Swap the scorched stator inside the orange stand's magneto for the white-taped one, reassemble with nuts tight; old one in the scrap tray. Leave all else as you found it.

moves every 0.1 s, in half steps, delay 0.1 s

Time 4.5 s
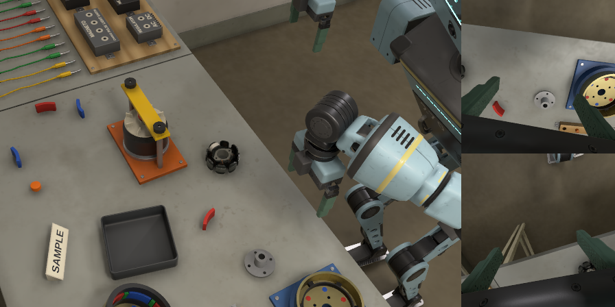C550 R562703518500600501540501408110e597651588 L556718410501600500540500408110e619674368

hold
R500494500 L500494500e496506500
R501478502e508476498 L502478499e493514500
R503462501e512460497 L502462499e491510501
R502454499e511454496 L502454499e491500505
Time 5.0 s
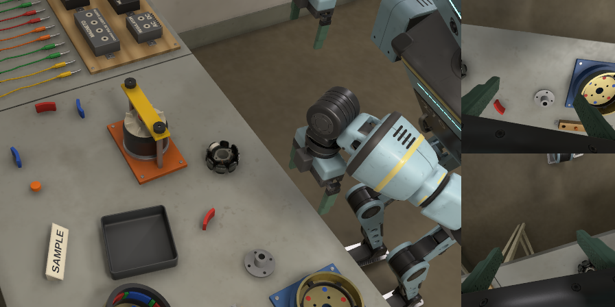C550 R563697519500600501540501408110e598646587 L556711410500600500540500408110e618676368

R500456500e507454496 L500456500e493492509
R498464501500500500500e505456497 L498466501e495490508
R497478499e501464497 L498480501e496494505
L500498500e495504503
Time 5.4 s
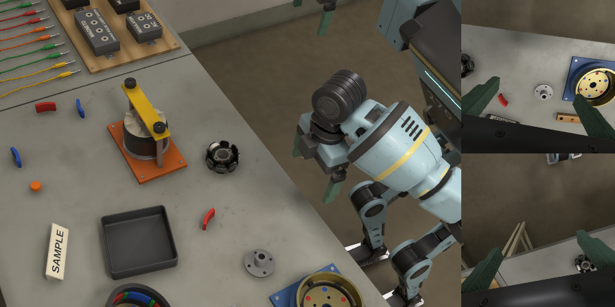C550 R563690519499600501540501408110e600637586 L556705410500600500540500408110e617674370

hold
hold
hold
hold
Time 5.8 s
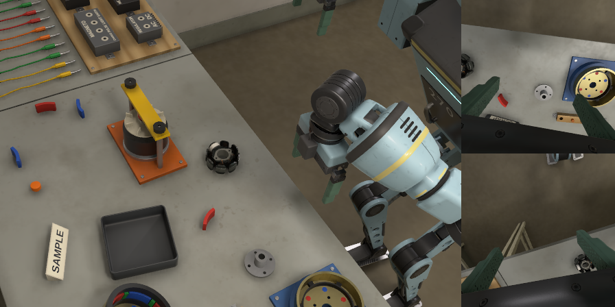C550 R562691519500600501540501408110e599637586 L556705410501600500540500408110e617675370

B502501500
B510504500
B522508500
B535513500
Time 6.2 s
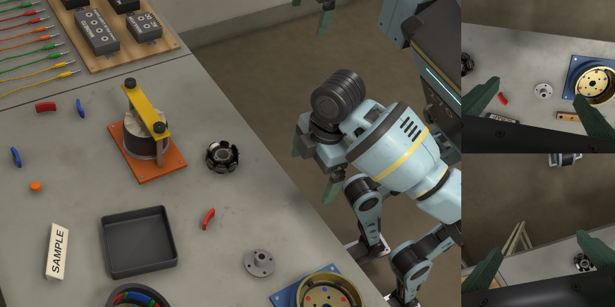C550 R560690516499600500540501408110e596637583 L553705408500600500539500408110e613675366

B545517500
R495502496 B552520500
B556521500
B557522500
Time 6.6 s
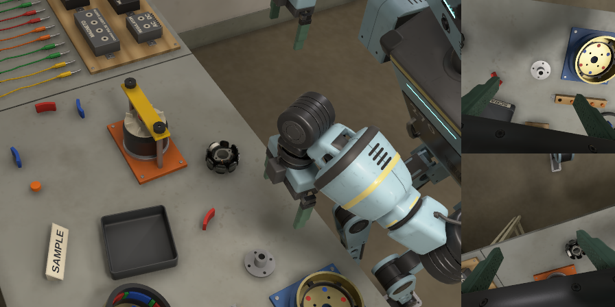C550 R542691499499600501540501408110e579637567 L536705391500600500540500408110e597675350

B557522500
B553520500
B547517500
B537514500
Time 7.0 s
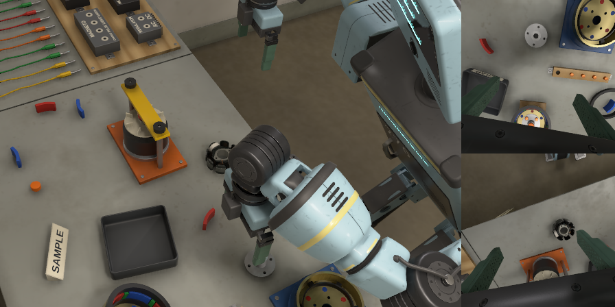C550 R522691480500600501540501408110e561637549 L516706371501600500540500408110e579675333

B527510500
B515506500
hold
hold
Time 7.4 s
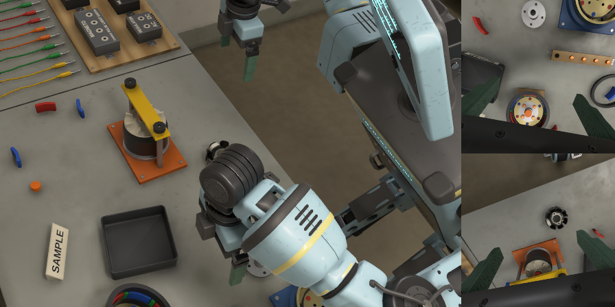C550 R518691475500600501540501408110e555637543 L511706367501600500540500408110e573675327

hold
hold
hold
hold
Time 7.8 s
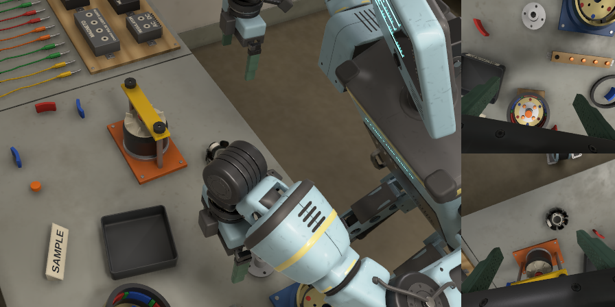C550 R519691476500600501540501408110e556637544 L512705367500600500540500408110e573675327

hold
hold
R498500501
R498498504500504500500
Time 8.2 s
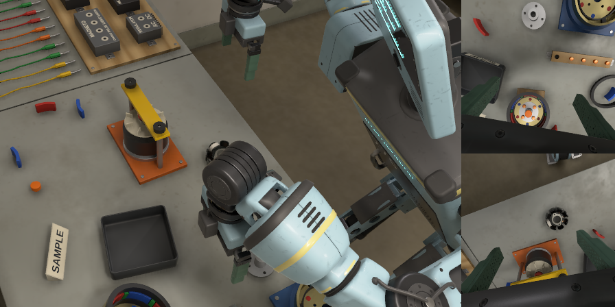C550 R519691476500600501540501408110e556637544 L512705367500600500540500408110e573675327

R495498508498508501500
R494496513496510500500
R490494518494514501500
R488494523494518501500
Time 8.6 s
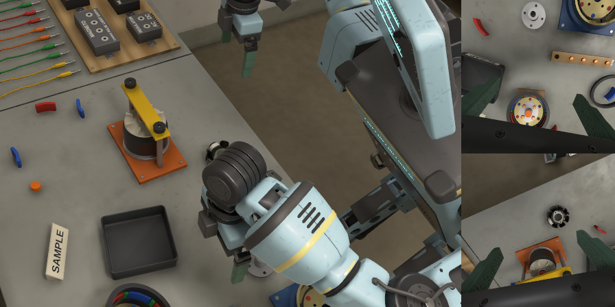C550 R517690479499600498532498405110e557639547 L512705367500600500540500408110e573675327

R486494527494522501500
R485494530491526501500e517520525
R484496533490528499500e520520525
R484496535490530499500
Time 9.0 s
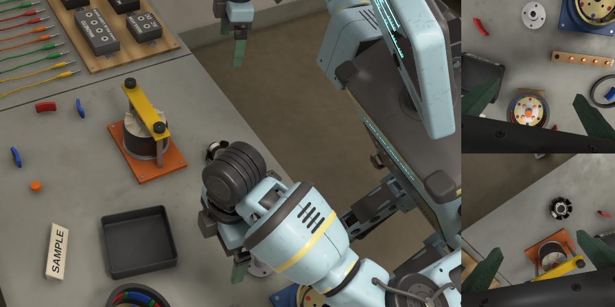C550 R513688486498600491511491401110e560644552 L512705367500600500540500408110e573675327

R483498538487532498500
R482502541486534497500
R482506541485536495500
R483510538485536495500
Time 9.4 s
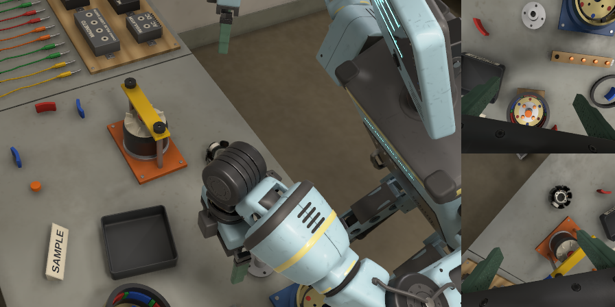C550 R510689494497598482488481403110e563653559 L512705367500600500540500408110e573675327

R481514535486536492500
R481516530484536489500e499552522
R480522526483536487500e493562520
R480526521485534486500e488562514
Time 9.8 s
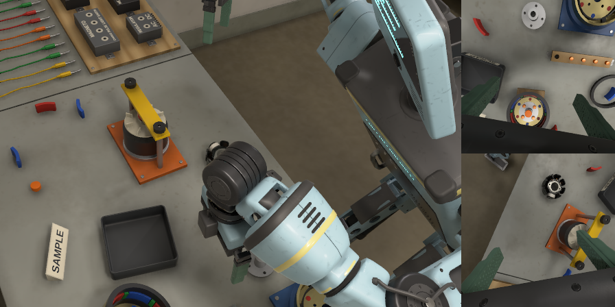C550 R506692501497595470460471413110e563666564 L512705367500600500540500408110e573675327

R479528512486532485500e486560511
R477528504487530482500e478562506
R477530497489528481500e468558498
R477532488490526480500e464558494
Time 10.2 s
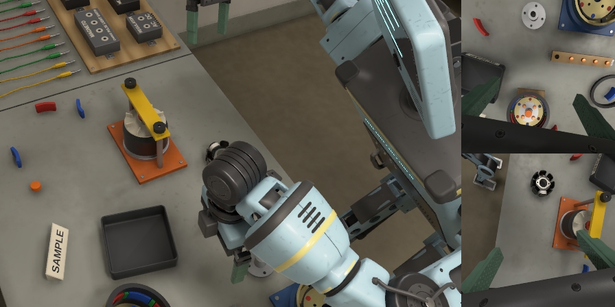C550 R501699503501592460437470428110e558679565 L512705367500600500540500408110e573675327

R476530479490524480500e458548488
R475526470495522480500e454544481
R476524463498520480500e451538476
R474520457500518481500
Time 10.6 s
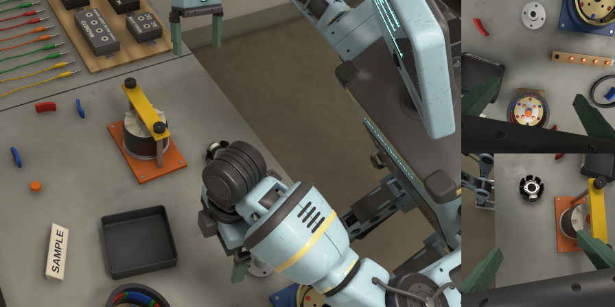C550 R496705497508589455422477442110e548689561 L512705368500600500540500408110e573674327

R475516454503516482500e444528464
R478510450506514483500e449502465
R479502449511514487500e449490461
R479500445512514488500e448490456
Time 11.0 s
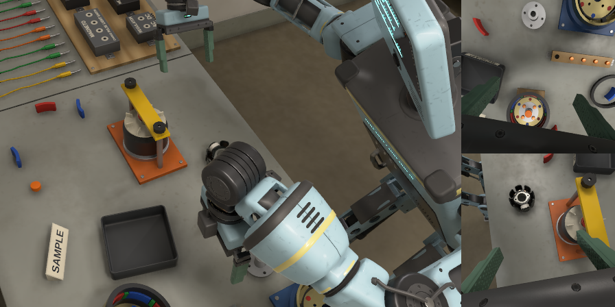C550 R490707485515590458413492452110e536691553 L512705367500600500540500408110e573675327

R478502436512512488500e447486450
R480502431514510492500e446480444
R481498430515510494500e449470442
R484492433517510497500e457468444
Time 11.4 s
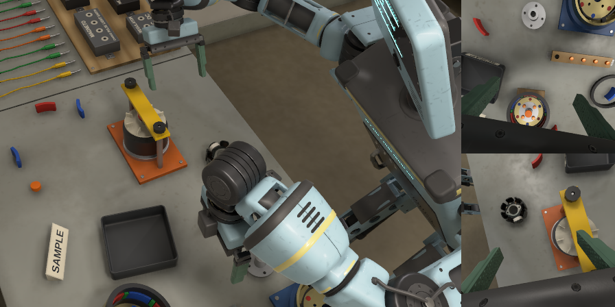C550 R485707470518592467409504459110e525687541 L512705367501600500540500408110e573675327

R485488439518510499500e462462444 Le503496501
R486490445519512500500e470456446
R487486454519512505500e479454452
R487482459518512508500e480454451
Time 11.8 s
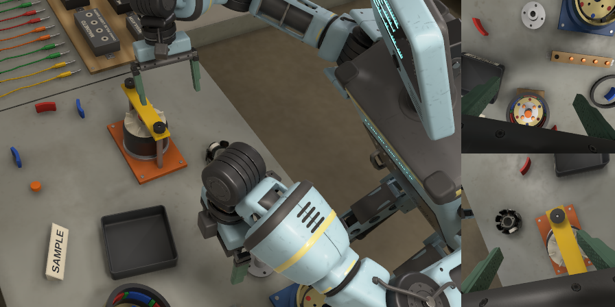C550 R483705460516596477406507467110e518678529 L512705367500600500540500408110e573674327

R489484465518512508500e484458454
R489482469517512509500e490456459 Le501504502
R490484476517512509500e495458464
R490482483514512508500e498462469
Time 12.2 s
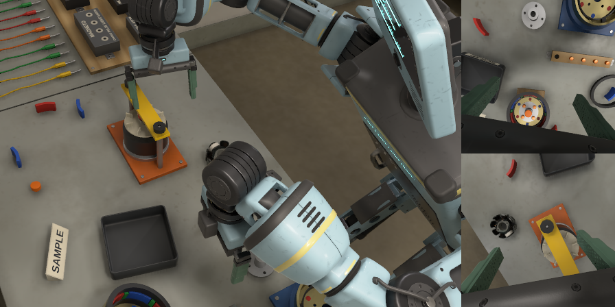C550 R480700452508599491403506478110e516669520 L512705367500600500540500408110e573675327

R490482487512512509500e501464474
R491484489510510508500e503468477
R492486491509508507500e502474480
R494488494509506507500e502480485
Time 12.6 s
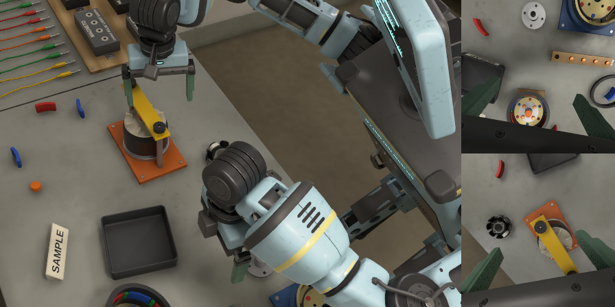C550 R478697450503600497401502485110e516662514 L512705367500600500540500408110e573675327

R497492495506504506500e503484489
R499496498
R500498500500502500500
hold
